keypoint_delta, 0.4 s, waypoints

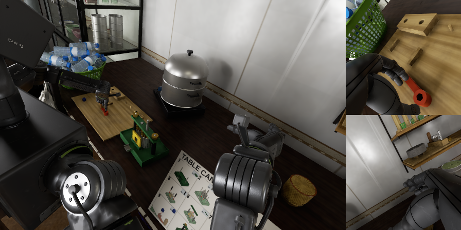R 226 257 331, -1 33 94, 99 -10 5, 81, tips 13 -10 103, 18 89 104, 3 90 105, -11 90 102, -24 88 86. L -318 680 927, -1 100 0, 42 0 -91, 41, tips 13 -12 104, 20 -66 105, 5 -66 105, -8 -34 55, -18 -33 50. Base. Camera 752, 8 59 80, 99 -14 0

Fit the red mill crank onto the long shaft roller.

R500500500499499499499499499t500500500 L500542499502500507503499497t501500500m500499500r500500499l500500500 B500500500
